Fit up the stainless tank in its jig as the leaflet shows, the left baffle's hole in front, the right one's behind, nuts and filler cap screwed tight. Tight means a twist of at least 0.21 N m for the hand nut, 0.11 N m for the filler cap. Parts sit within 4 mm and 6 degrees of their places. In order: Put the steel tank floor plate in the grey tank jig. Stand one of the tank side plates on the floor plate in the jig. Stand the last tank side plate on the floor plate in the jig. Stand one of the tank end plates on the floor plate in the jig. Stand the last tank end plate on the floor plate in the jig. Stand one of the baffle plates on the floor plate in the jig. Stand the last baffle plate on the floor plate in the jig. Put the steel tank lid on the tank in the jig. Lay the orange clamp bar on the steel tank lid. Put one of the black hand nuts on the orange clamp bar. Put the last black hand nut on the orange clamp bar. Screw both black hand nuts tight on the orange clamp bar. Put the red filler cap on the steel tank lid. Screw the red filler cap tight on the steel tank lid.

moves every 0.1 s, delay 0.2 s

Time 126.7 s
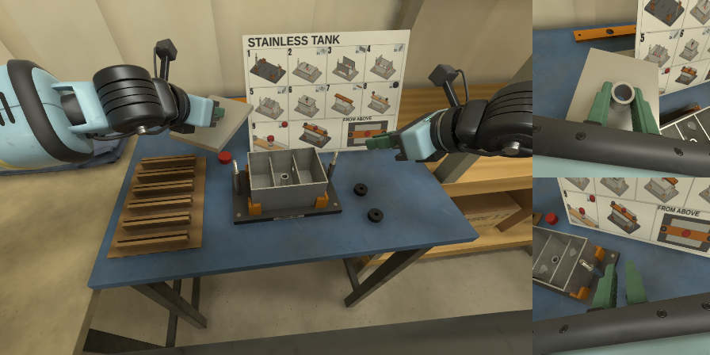C549 R556580343458568560582500557013e640540263 L475573360534558574591501457025e389542282 E495550

L529487479501519499500
L528487482501520500500e502489501
L526489486501520500500e505489503
L525490488500519499500e508491505
L525491489500519499500e509495506
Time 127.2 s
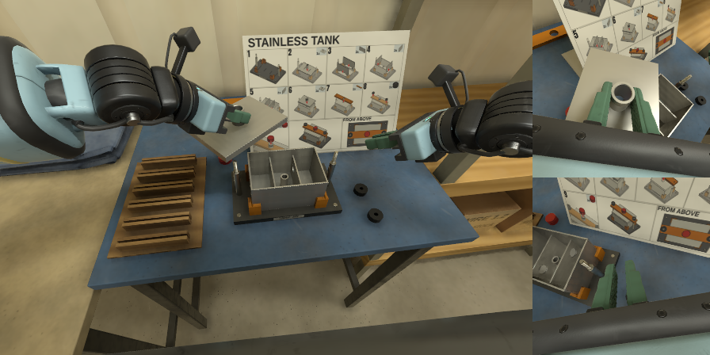C549 R556580344458568560582500557013e640540263 L491567348558558557569502428025e389538282 E495550

L525489489501519499500
L524489489501518500500
L523492489500518500500
L523497489500519499500
L522506489501518499500
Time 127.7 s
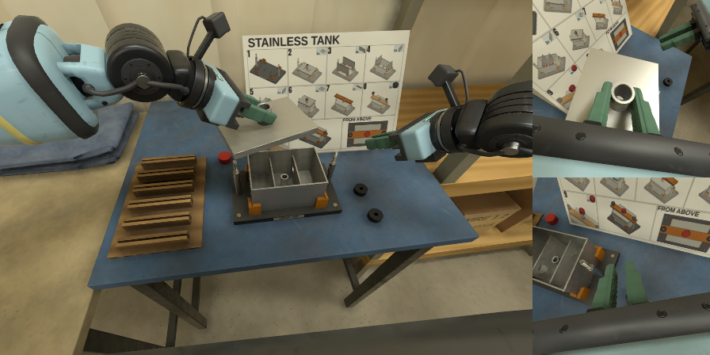C549 R556580344458568560582500557013e640540263 L504563342574559533540501408025e395536286 E495550

L519522491501515500500
L514536493500512500500
L507539495500507500500
L502533498
L500525499
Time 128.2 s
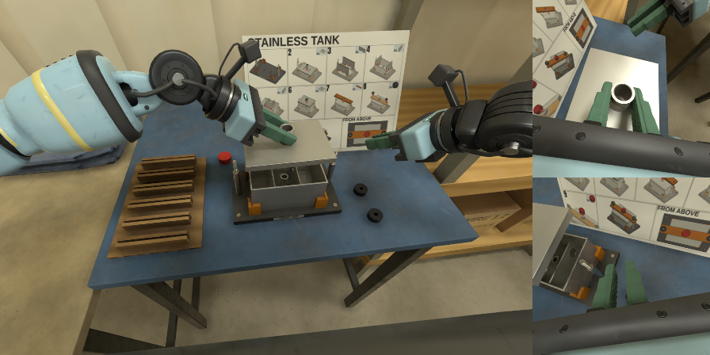C549 R556580343458568560582500557013e639540263 L514574337580559510512501401025e404547291 E495550

L499517499
L499507500
L499501500
L500499499500500499500
hold
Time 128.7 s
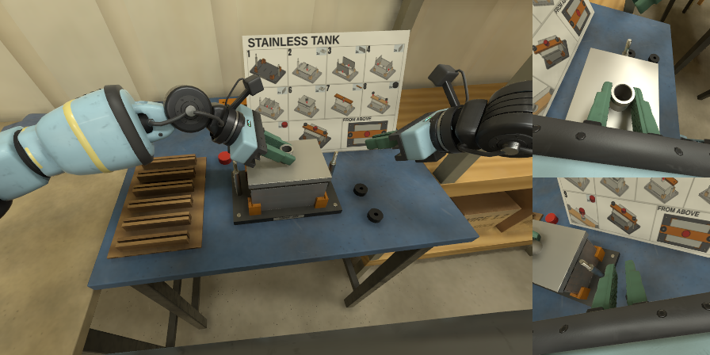C549 R556580343458568560582500557013e639540263 L514585337580559510511501401025e404554290 E495550

hold
L500500499
L500502498
L500504498
L500503500
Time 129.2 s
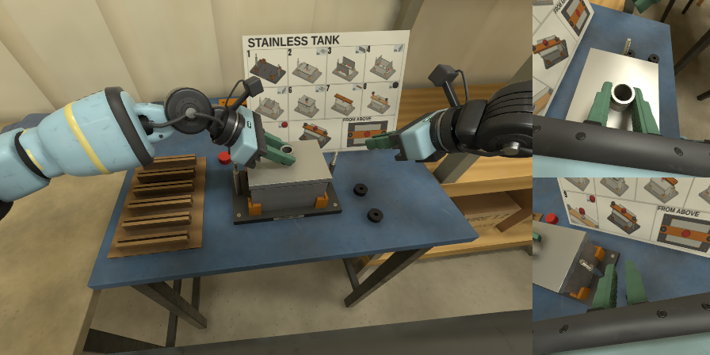C549 R556580344458568560582500557013e640540263 L514585337581558510511501401025e404555290 E495550

L500504500e500500500
L500504500
L499503499
L499503499
hold
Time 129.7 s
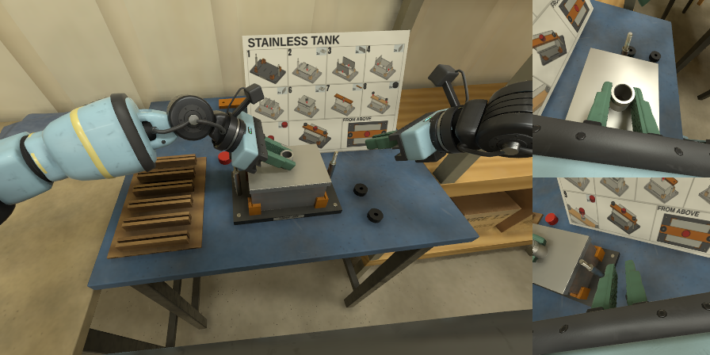C549 R556580343458568560582500557013e639540263 L514588337581558510511501401025e405556290 E495550

L500500500
hold
hold
L500499500
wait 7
L499499500500500500517
L500500500
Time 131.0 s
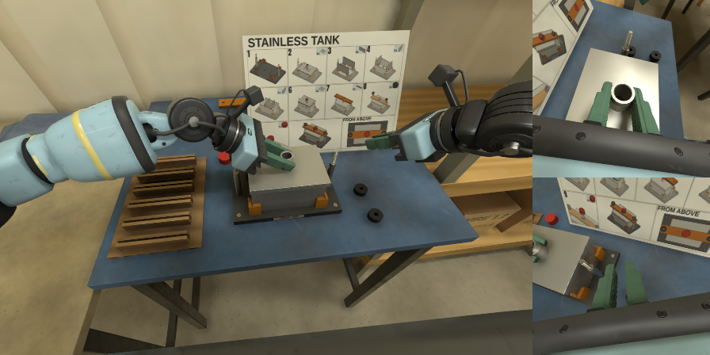C549 R556580344458568560582500557013e640540263 L514589337581558510511501401025e404556290 E495550

hold
hold
hold
hold
L497493499
L494484499
